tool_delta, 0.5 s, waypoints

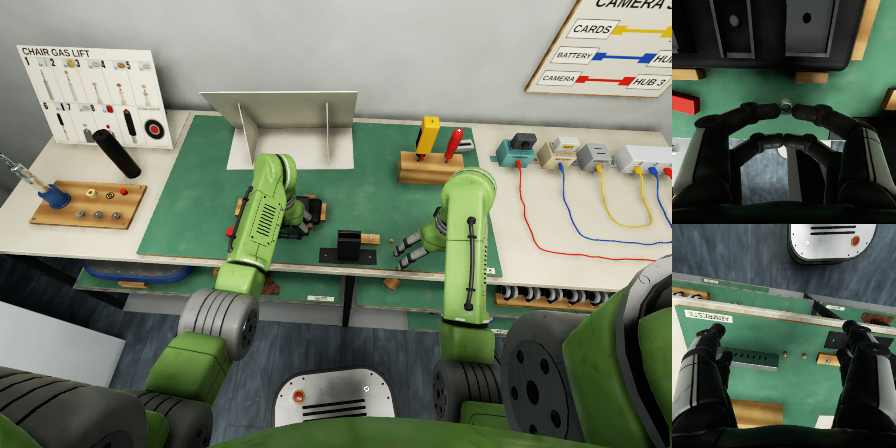R 220 676 305, 0 100 0, -99 0 -10, 126, tips 18 -74 147, 18 74 147, -18 74 147, -18 -74 147. L -125 756 415, 0 100 0, 100 0 -7, 9, tips 18 14 131, 18 -11 131, -18 -6 129, -18 6 129. Base. Camera 817, 0 86 50, 100 0 0

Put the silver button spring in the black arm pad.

R499500500 L569460482500499500491t500497498i500506497m500503498r500497498
